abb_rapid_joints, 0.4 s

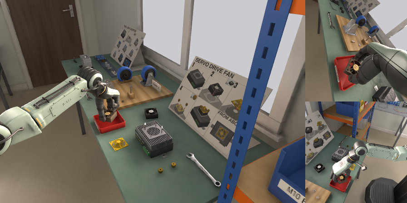R joints -15 1 100 11 -67 -19, 548 183 62, 0 0 -100, 84 54 -1, 55, tips 20 18 149, 30 92 150, 8 92 150, -13 52 67. Torso joints 730. Camera 185 -560 592, 56 66 -50, 76 -65 0
MoveAbsJ [-15.0,1.5,100.4,11.4,-66.9,-18.8], vmax, fine, tool0;
g_MoveTo 54.9;
Set_thumb [19.7,17.6,148.8];
Set_index [30.1,91.5,150.4];
Set_middle [8.4,91.6,149.8];
Set_ring [-13.4,52.2,66.9];
Set_torso [730.0];

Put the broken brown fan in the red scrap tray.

MoveAbsJ [-14.8,1.5,95.3,12.0,-61.7,-20.2], vmax, fine, tool0;
g_MoveTo 40.2;
Set_thumb [20.7,34.2,146.7];
Set_index [29.2,82.3,149.3];
Set_middle [8.0,83.4,148.0];
Set_ring [-13.4,52.3,66.9];
